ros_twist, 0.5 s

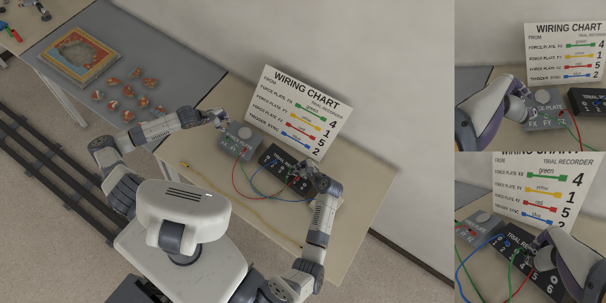R 607 -64 871, -24 57 -78, 96 28 -9, 0, tips 12 36 124, 16 54 126, 7 45 63, -10 43 56, -22 42 51. L 564 271 947, 16 -55 -82, -96 -29 0, 10, tips 15 -29 124, 15 -65 126, 7 -43 74, -10 -40 66, -22 -39 59. Base. Camera 12 -135 2087, 36 26 -90, 61 -79 2

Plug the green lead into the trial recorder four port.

right_twist: {linear: {x: 0.000, y: 0.001, z: -0.016}, angular: {x: 0.00, y: 0.00, z: 0.00}}
right_gripper: {position: 0.000}
right_thumb: {thumb_x: -0.002, thumb_y: -0.023, thumb_z: 0.016}
right_index: {index_x: -0.005, index_y: 0.021, index_z: 0.017}
right_middle: {middle_x: 0.000, middle_y: 0.000, middle_z: 0.000}
right_ring: {ring_x: -0.001, ring_y: 0.001, ring_z: -0.002}
right_little: {little_x: 0.000, little_y: 0.000, little_z: 0.000}
left_twist: {linear: {x: 0.000, y: 0.000, z: 0.000}, angular: {x: 0.00, y: 0.00, z: 0.00}}
left_gripper: {position: 0.010}
left_thumb: {thumb_x: 0.000, thumb_y: 0.000, thumb_z: 0.000}
left_index: {index_x: 0.000, index_y: 0.000, index_z: 0.000}
left_middle: {middle_x: 0.000, middle_y: 0.000, middle_z: 0.000}
left_ring: {ring_x: 0.000, ring_y: 0.000, ring_z: 0.000}
left_little: {little_x: 0.000, little_y: 0.000, little_z: 0.000}
cmd_vel: {linear: {x: 0.000, y: 0.000}, angular: {z: 0.000}}
